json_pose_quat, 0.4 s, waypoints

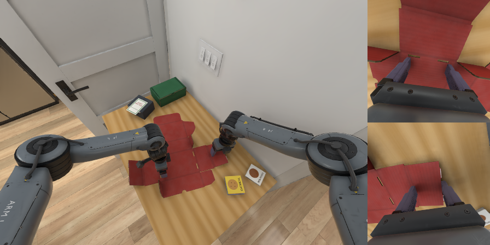R 575 -162 26, -2 6 -100, 30 -95 -6, 63. L 483 129 15, 0 0 -100, 95 31 0, 88. Base. Head 4 55. Camera 233 5 770, 58 4 -82, 6 -100 0
{"right": {"position": [0.575, -0.162, 0.026], "rotation": [0.032, -0.988, -0.153, 0.003], "gripper": 0.063}, "left": {"position": [0.483, 0.129, 0.015], "rotation": [0.001, -0.588, -0.809, -0.001], "gripper": 0.088}, "base": [0.000, 0.000, 0.000], "head": [0.063, 0.957]}

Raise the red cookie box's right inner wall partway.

{"right": {"position": [0.564, -0.133, 0.067], "rotation": [0.039, -0.987, -0.154, 0.006], "gripper": 0.062}, "left": {"position": [0.483, 0.128, 0.003], "rotation": [-0.001, -0.589, -0.808, 0.001]}, "head": [0.061, 0.956]}
